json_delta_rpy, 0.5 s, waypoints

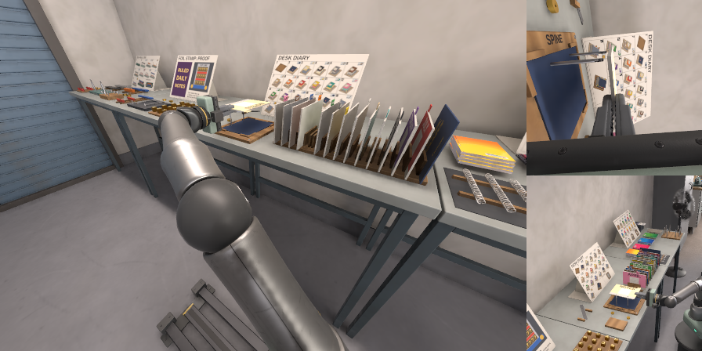R 699 155 98, 72 -69 0, 0 0 100, 3. Base. Head -9 34. Camera 20 137 256, 82 -12 -56, -15 -99 0

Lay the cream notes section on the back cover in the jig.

{"arm": {"position": {"x": 0.1, "y": -0.2, "z": -14.2}, "rotation": {"roll": -0.1, "pitch": -0.1, "yaw": 0.0}, "grip": 0.00}, "base": {"forward": 0.3, "left": 0.4, "turn_left": 0.0}}
